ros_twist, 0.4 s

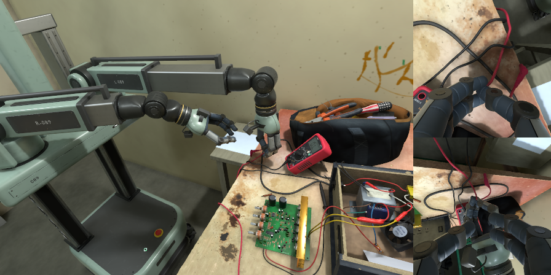R 620 198 876, 65 47 -59, -44 87 21, 17, tips 0 -18 146, 12 16 146, -12 17 146. L 717 252 790, 3 -4 -100, -87 50 -5, 0, tips 0 1 144, 12 -1 146, -12 0 145. Camera 933 -313 1288, -52 64 -56, 83 53 -17

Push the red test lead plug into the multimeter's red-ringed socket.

right_twist: {linear: {x: 0.000, y: 0.000, z: 0.000}, angular: {x: 0.00, y: 0.00, z: 0.00}}
right_gripper: {position: 0.017}
right_thumb: {thumb_x: 0.000, thumb_y: 0.000, thumb_z: 0.000}
right_index: {index_x: 0.000, index_y: 0.000, index_z: 0.000}
right_middle: {middle_x: 0.000, middle_y: 0.000, middle_z: 0.000}
left_twist: {linear: {x: -0.024, y: 0.000, z: 0.113}, angular: {x: -0.22, y: -0.13, z: 0.37}}
left_gripper: {position: 0.000}
left_thumb: {thumb_x: 0.000, thumb_y: 0.000, thumb_z: 0.000}
left_index: {index_x: 0.000, index_y: 0.000, index_z: 0.000}
left_middle: {middle_x: 0.000, middle_y: 0.000, middle_z: 0.000}
